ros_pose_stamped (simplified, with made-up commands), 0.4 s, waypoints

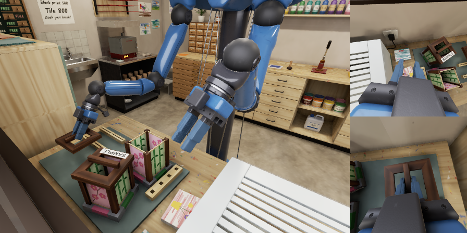R 718 -305 127, 64 5 -77, 8 -100 0, 18. L 702 244 339, 60 -23 -76, -36 -93 1, 28. Base. Camera 979 434 590, -69 -53 -49, -61 79 0
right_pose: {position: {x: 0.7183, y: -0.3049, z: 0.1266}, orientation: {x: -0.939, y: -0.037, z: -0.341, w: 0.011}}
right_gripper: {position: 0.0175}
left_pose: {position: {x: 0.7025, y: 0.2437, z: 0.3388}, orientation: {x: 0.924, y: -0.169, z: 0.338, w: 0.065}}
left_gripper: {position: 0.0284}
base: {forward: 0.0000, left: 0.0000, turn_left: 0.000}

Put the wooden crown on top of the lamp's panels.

right_pose: {position: {x: 0.6812, y: -0.2119, z: 0.1871}, orientation: {x: -0.906, y: -0.248, z: -0.332, w: 0.090}}
right_gripper: {position: 0.0004}
left_pose: {position: {x: 0.7020, y: 0.2437, z: 0.3388}, orientation: {x: 0.923, y: -0.169, z: 0.338, w: 0.065}}
base: {forward: -0.0005, left: 0.0004, turn_left: 0.000}
